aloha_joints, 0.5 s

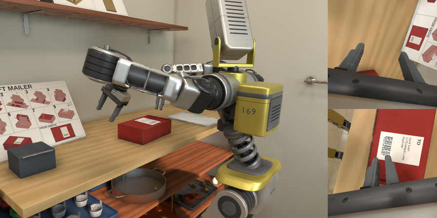R joints 102 38 -102 87 128 -73 -75, 462 -86 1004, -18 48 -86, 89 45 6, 12. L joints 124 59 -116 125 -103 82 -18, 443 265 1034, 45 18 -87, 88 8 47, 70. Torso joints 398. Base. Camera -361 889 1274, 62 -76 -21, -77 -63 3
[2.171, 1.035, -2.020, 2.185, -1.798, 1.424, -0.309, 0.63, 1.778, 0.655, -1.776, 1.522, 2.234, -1.268, -1.302, 0.11, 0.398, 0.000, 0.000, 0.000]

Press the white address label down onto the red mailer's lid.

[2.165, 1.036, -2.024, 2.187, -1.807, 1.418, -0.305, 0.63, 1.823, 0.892, -1.782, 1.437, 2.263, -1.493, -1.541, 0.63, 0.401, 0.000, 0.000, 0.000]
